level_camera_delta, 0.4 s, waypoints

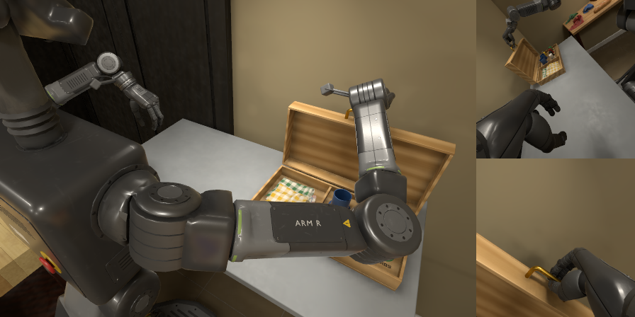R 374 393 708, 25 90 36, 51 -44 74, 0, tips 15 39 124, 23 50 125, 5 48 125, -10 42 56, -22 42 51. L -322 486 825, 0 100 0, -94 0 35, 39, tips 15 -20 124, 24 -74 126, 6 -74 125, -10 -40 66, -21 -39 60. Base. Camera 724, -1 62 79, 100 1 0

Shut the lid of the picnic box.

R470497455503500499500t500520492i498492497m500495497r500501499l500500500 L500500500500500500501t500500500i499500500m500500500r500500500l500500499 B500500500
